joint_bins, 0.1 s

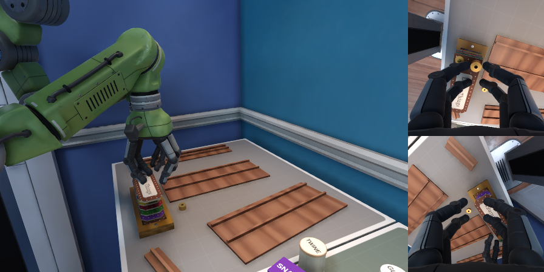R joints -29 -55 73 98 113 156 -9, 290 -80 140, 0 0 -100, -88 47 0, 28, tips 18 -22 147, 18 22 147, -18 22 146, -18 -22 147. L joints -31 -47 60 100 121 146 -11, 289 70 95, 0 0 -100, 96 28 0, 22, tips 19 19 147, 18 -19 147, -18 -15 145, -18 15 145. Torso joints 751. Base. Camera 241 -589 386, 30 90 -31, 94 -33 -5

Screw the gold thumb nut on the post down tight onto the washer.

128 128 128 128 128 128 128 56 128 128 128 128 128 128 128 128 128 128 128 128 131 135 119 133 122 135 165 44 128 128 128 128 128 128 128 128 128 128 129 128 128 128 128 128
